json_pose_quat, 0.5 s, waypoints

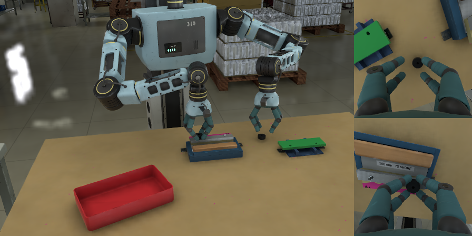R 408 -53 841, 0 0 -100, -3 -100 0, 7, tips 19 -10 131, 19 14 131, -19 14 131, -19 -14 131. L 434 196 830, 12 -6 -99, -65 -76 -3, 33, tips 19 24 131, 19 -24 131, -19 -24 131, -19 24 131. Base. Camera 1438 -458 1412, -87 28 -42, 32 94 -5
{"right": {"position": [0.408, -0.053, 0.841], "rotation": [0.001, 1.000, -0.017, -0.002], "gripper": 0.007, "thumb": [0.019, -0.010, 0.131], "index": [0.019, 0.014, 0.131], "middle": [-0.019, 0.014, 0.131], "ring": [-0.019, -0.014, 0.131]}, "left": {"position": [0.434, 0.196, 0.830], "rotation": [0.008, 0.935, -0.348, 0.065], "gripper": 0.033, "thumb": [0.019, 0.024, 0.131], "index": [0.019, -0.024, 0.131], "middle": [-0.019, -0.024, 0.131], "ring": [-0.019, 0.024, 0.131]}, "base": [0.000, 0.000, 0.000]}

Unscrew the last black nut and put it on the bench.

{"right": {"position": [0.407, -0.053, 0.841], "rotation": [-0.003, 0.961, 0.278, -0.001], "gripper": 0.003, "thumb": [0.019, -0.011, 0.131], "index": [0.019, 0.009, 0.131], "middle": [-0.019, 0.007, 0.131], "ring": [-0.019, -0.006, 0.131]}, "left": {"position": [0.444, 0.201, 0.861], "rotation": [-0.004, 0.859, -0.479, 0.183], "gripper": 0.032, "middle": [-0.019, -0.025, 0.131]}}
